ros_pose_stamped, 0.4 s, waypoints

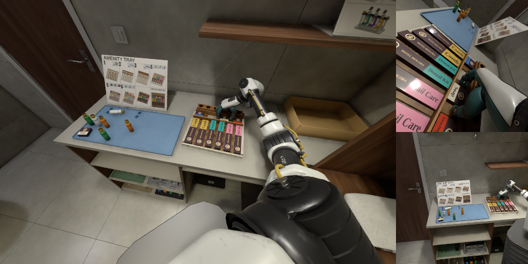R 491 -503 42, 1 0 -100, 70 72 1, 59, tips 15 10 124, 24 84 126, 6 84 125, -10 40 66, -21 39 60. Base. Head -32 47. Camera 82 -48 579, 55 -36 -76, -52 -85 2
pose: {position: {x: 0.4912, y: -0.5031, z: 0.0420}, orientation: {x: 0.376, y: 0.927, z: 0.003, w: 0.003}}
gripper: {position: 0.0589}
thumb: {thumb_x: 0.0149, thumb_y: 0.0098, thumb_z: 0.1244}
index: {index_x: 0.0237, index_y: 0.0837, index_z: 0.1256}
middle: {middle_x: 0.0059, middle_y: 0.0837, middle_z: 0.1252}
ring: {ring_x: -0.0098, ring_y: 0.0401, ring_z: 0.0661}
little: {little_x: -0.0213, little_y: 0.0391, little_z: 0.0600}
base: {forward: 0.0000, left: 0.0000, turn_left: 0.000}
head: {pan: -0.551, tilt: 0.815}

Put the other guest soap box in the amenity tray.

pose: {position: {x: 0.5088, y: -0.4895, z: 0.1095}, orientation: {x: 0.398, y: 0.917, z: 0.003, w: -0.001}}
gripper: {position: 0.0590}
thumb: {thumb_x: 0.0147, thumb_y: 0.0100, thumb_z: 0.1244}
index: {index_x: 0.0238, index_y: 0.0838, index_z: 0.1254}
middle: {middle_x: 0.0061, middle_y: 0.0837, middle_z: 0.1250}
ring: {ring_x: -0.0098, ring_y: 0.0401, ring_z: 0.0653}
little: {little_x: -0.0210, little_y: 0.0391, little_z: 0.0600}
base: {forward: 0.0002, left: 0.0000, turn_left: 0.000}
